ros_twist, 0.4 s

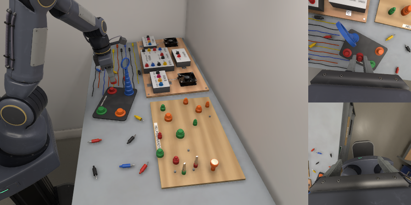R 303 54 324, 0 0 -100, 0 -100 0, 110. L -109 522 129, 4 13 -99, 97 -24 0, 20. Base. Camera 710 338 671, -70 32 -64, 44 90 -3

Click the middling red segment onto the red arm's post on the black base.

right_twist: {linear: {x: -0.001, y: 0.001, z: 0.000}, angular: {x: 0.00, y: 0.00, z: 0.00}}
right_gripper: {position: 0.110}
left_twist: {linear: {x: -0.132, y: -0.002, z: -0.111}, angular: {x: 0.00, y: 0.00, z: 0.00}}
left_gripper: {position: 0.000}
cmd_vel: {linear: {x: 0.000, y: 0.000}, angular: {z: 0.000}}
